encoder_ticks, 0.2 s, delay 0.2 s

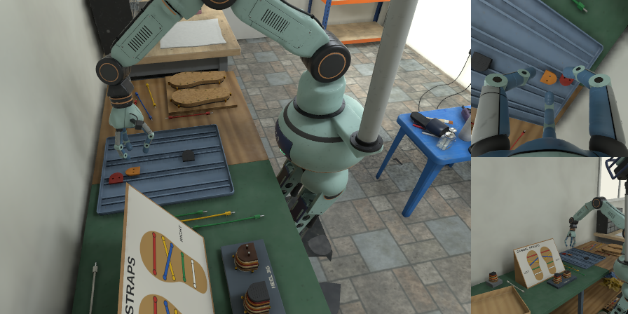R joints 4 44 82 18 51 -12, 582 15 129, 0 23 -97, 100 -7 -1, 50, tips 0 -33 146, 29 17 147, -29 16 146. Torso joints 311. Base. Camera 460 800 797, -18 -70 -69, -97 24 0
2096,2554,2979,2250,2626,1916,50,0,-33,146,29,17,147,-29,16,146,311,0,0,2048

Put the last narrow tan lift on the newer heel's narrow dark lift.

2133,2659,2883,2275,2628,1863,50,0,-33,146,28,16,147,-29,16,146,311,0,0,2048
